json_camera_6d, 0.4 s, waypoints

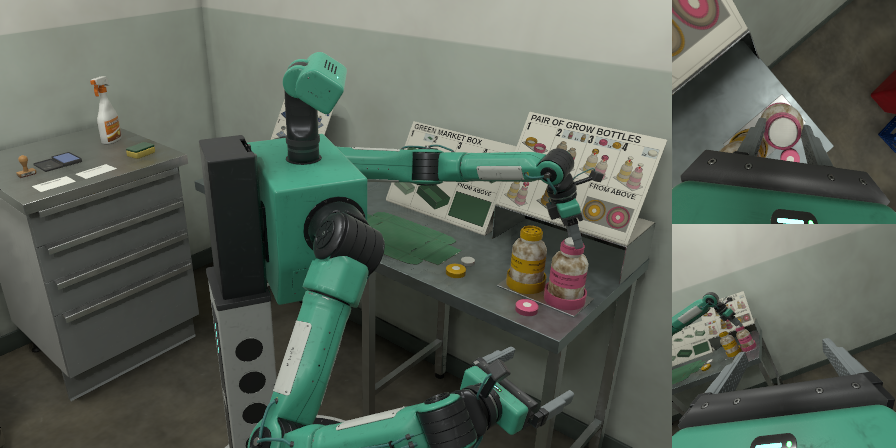R 330 250 1067, 80 -22 56, 59 45 -67, 110. L 613 36 1657, 37 84 38, -8 44 -89, 53. Base. Camera 968, -2 -90 -44
{"right": {"position": [0.330, 0.250, 1.067], "rotation": [0.106, -0.867, -0.487, 0.589, 0.449, -0.672], "gripper": 0.110}, "left": {"position": [0.613, 0.036, 1.657], "rotation": [0.924, -0.302, -0.234, -0.082, 0.442, -0.893], "gripper": 0.053}, "base": [0.000, 0.000, 0.000]}

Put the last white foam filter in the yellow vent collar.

{"right": {"position": [0.330, 0.250, 1.067], "rotation": [0.104, -0.868, -0.486, 0.589, 0.448, -0.673], "gripper": 0.110}, "left": {"position": [0.607, 0.029, 1.657], "rotation": [0.923, -0.305, -0.235, -0.083, 0.440, -0.894], "gripper": 0.053}, "base": [0.000, 0.000, 0.000]}
